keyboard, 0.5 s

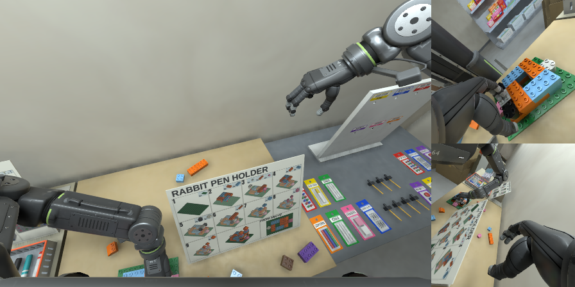R 218 279 320, 0 100 0, -100 0 6, 51, tips 13 8 105, 20 71 105, 6 71 105, -8 34 55, -18 33 50. L -169 642 23, -1 100 6, -18 -7 98, 51, tips 12 -7 104, 20 -71 106, 5 -71 105, -8 -34 56, -18 -33 50. Base. Head 0 52. Camera 702, 0 78 62, 100 0 0

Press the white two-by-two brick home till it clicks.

L> d1 r20 z3 index 1 0 0
